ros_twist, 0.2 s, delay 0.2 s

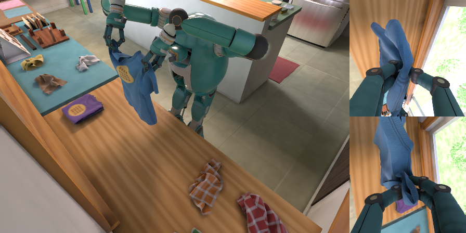R 486 -85 1248, 48 31 -82, 87 -6 48, 0, tips 0 -5 142, 12 9 145, -12 7 145. L 489 163 1250, 49 -29 -82, 87 8 49, 0, tips 0 2 141, 12 -6 145, -12 -8 145. Base. Camera 901 766 1761, -46 -49 -74, -72 69 0

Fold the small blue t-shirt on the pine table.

right_twist: {linear: {x: 0.000, y: 0.000, z: 0.000}, angular: {x: 0.00, y: 0.00, z: 0.00}}
right_gripper: {position: 0.000}
right_thumb: {thumb_x: 0.000, thumb_y: 0.000, thumb_z: 0.000}
right_index: {index_x: 0.000, index_y: 0.000, index_z: 0.000}
right_middle: {middle_x: 0.000, middle_y: 0.000, middle_z: 0.000}
left_twist: {linear: {x: 0.000, y: 0.000, z: 0.000}, angular: {x: 0.00, y: 0.00, z: 0.00}}
left_gripper: {position: 0.000}
left_thumb: {thumb_x: 0.000, thumb_y: 0.000, thumb_z: 0.000}
left_index: {index_x: 0.000, index_y: 0.000, index_z: 0.000}
left_middle: {middle_x: 0.000, middle_y: 0.000, middle_z: 0.000}
cmd_vel: {linear: {x: -0.208, y: 0.142}, angular: {z: 0.01}}
